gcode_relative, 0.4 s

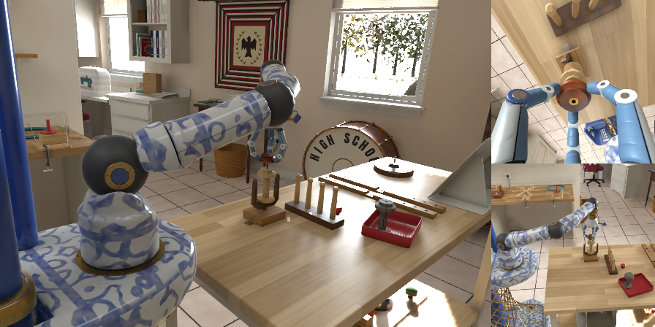R 620 108 209, 0 0 -100, -85 -53 0, 47, tips 0 -30 146, 28 16 146, -28 16 146. Base. Camera -257 -593 518, 71 64 -29, 68 -73 4

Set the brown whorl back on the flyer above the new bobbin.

G91 G1 X0.6 Y-1.2 Z-14.6 A0.0 B0.0 C0.0 S32.4
